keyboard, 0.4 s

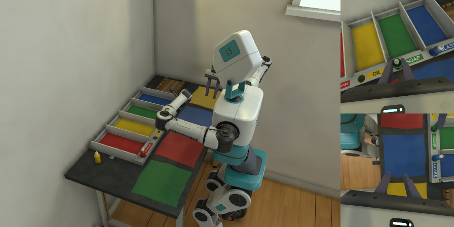R 282 1089 1658, -15 97 -22, -83 0 55, 46. L -18 1162 1522, -45 84 32, 57 -1 82, 29. Base. Camera 2058, 1 60 80, 100 -1 0

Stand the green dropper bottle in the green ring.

L> d1 f6 s1 x4
